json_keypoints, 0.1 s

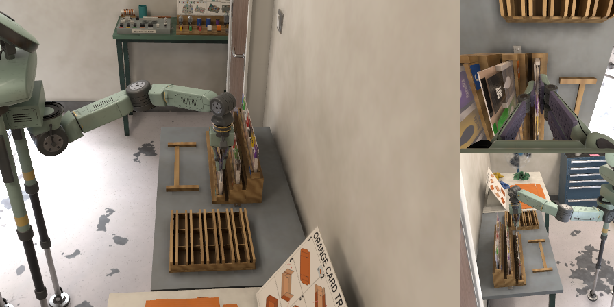R 817 -175 135, 0 0 -100, -99 17 0, 7. Base. Camera 439 -1566 1108, 24 81 -54, 97 -26 4
{"arm": {"points": [817.3, -175.1, 254.5, 830.4, -177.7, 134.5, 804.2, -173.2, 134.5]}, "base": [0.0, 0.0, 0.000]}

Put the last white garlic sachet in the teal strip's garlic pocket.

{"arm": {"points": [817.5, -175.2, 254.8, 836.8, -179.0, 134.8, 798.0, -172.2, 134.8]}, "base": [0.1, -0.1, 0.000]}
